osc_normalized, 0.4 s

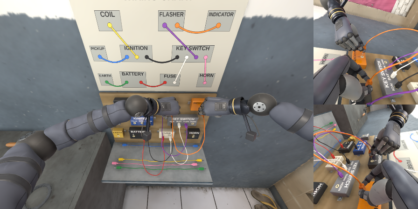R 571 -218 341, 65 6 -76, 3 99 11, 2, tips 15 34 124, 16 57 125, 7 44 65, -10 42 57, -21 41 52. L 574 -74 340, 64 -17 -75, 2 98 -21, 1, tips 14 -34 124, 16 -57 125, 7 -44 65, -10 -43 57, -21 -41 52. Base. Head 0 39. Camera 136 -1 741, 78 -1 -62, -1 -100 0

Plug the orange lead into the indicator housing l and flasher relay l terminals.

[0.049, 0.006, -0.005, 0.000, 0.037, 0.055, 1.00, 0.000, 0.000, 0.000, 0.000, 0.000, 0.000, 0.000, 0.000, 0.000, 0.000, 0.000, 0.000, 0.000, 0.000, 0.000, 0.044, -0.009, 0.005, 0.000, 0.000, -0.041, 0.99, 0.000, 0.000, 0.000, 0.000, 0.000, 0.000, 0.000, 0.000, 0.000, 0.000, 0.000, 0.000, 0.000, 0.000, 0.000, 0.000, 0.000, 0.000, 0.000, 0.000]
